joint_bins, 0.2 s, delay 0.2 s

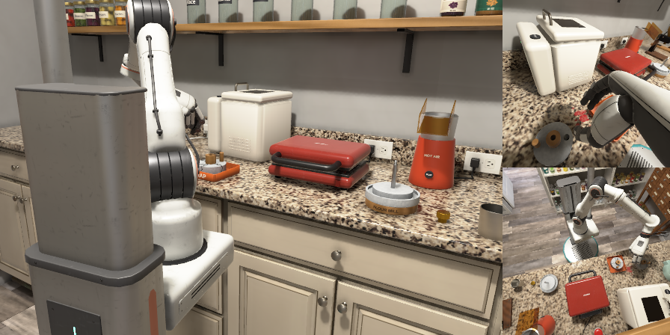R joints -43 18 94 -70 79 113, 630 302 146, 38 17 -91, 42 -91 0, 53, tips 21 29 176, 34 103 178, 9 103 178, -14 58 93, -31 56 82. Torso joints 494. Base. Camera -655 -477 425, 89 35 -28, 37 -93 1

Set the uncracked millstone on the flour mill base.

127 140 118 131 118 123 98 128 128 128 128 128 128 128 128 128 128 128 128 128 127 129 128 128 128 128
